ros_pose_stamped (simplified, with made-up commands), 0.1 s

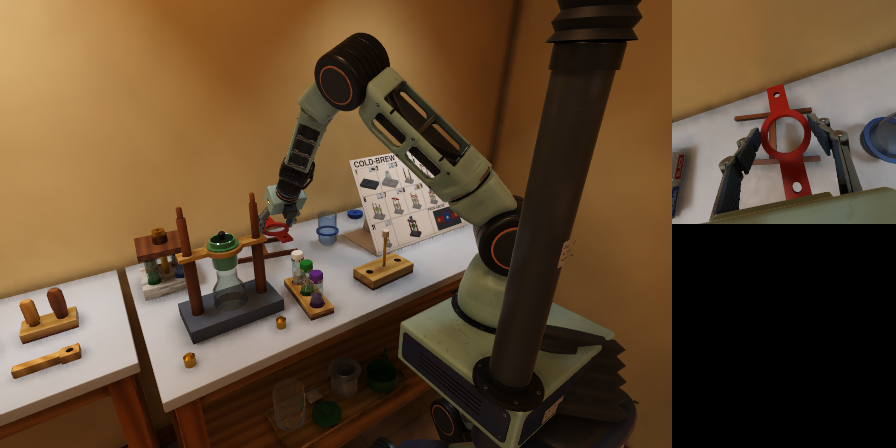R 692 115 828, 64 -6 -76, -8 -100 0, 81. Base. Camera -260 537 1278, 76 -51 -40, -56 -83 -1
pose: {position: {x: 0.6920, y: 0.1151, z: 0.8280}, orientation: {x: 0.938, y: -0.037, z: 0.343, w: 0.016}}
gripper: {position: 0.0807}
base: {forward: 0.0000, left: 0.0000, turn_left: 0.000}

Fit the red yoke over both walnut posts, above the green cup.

pose: {position: {x: 0.6775, y: 0.1332, z: 0.8572}, orientation: {x: 0.938, y: 0.042, z: 0.343, w: -0.012}}
gripper: {position: 0.0676}
base: {forward: -0.0001, left: 0.0001, turn_left: 0.000}
